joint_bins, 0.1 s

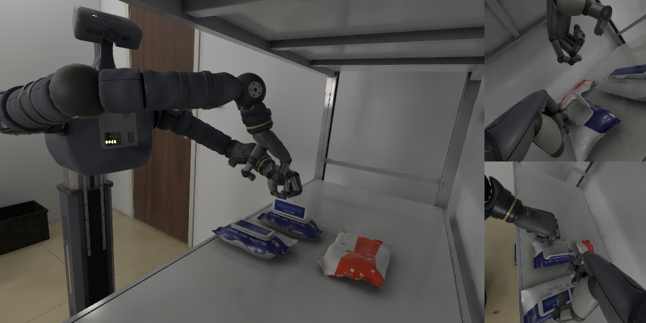R joints 101 5 -92 61 96 -71 10, 605 63 134, -16 -17 -97, 67 71 -24, 28, tips 16 17 107, 16 76 108, 6 44 74, -10 40 67, -21 39 60. L joints 43 52 -48 111 23 -43 45, 626 193 48, 51 -16 -85, -81 25 -53, 0, tips 21 -44 80, 17 -48 124, 6 -44 74, -10 -40 66, -22 -39 60. Torso joints 698. Camera 896 -475 328, -54 81 -22, 82 56 7

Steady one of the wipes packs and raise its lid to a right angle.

127 134 127 136 125 129 132 73 128 128 128 128 128 128 128 128 128 128 128 128 128 128 128 129 128 128 128 129 128 128 0 128 128 128 127 127 128 128 128 128 128 128 128 128 128 128 128
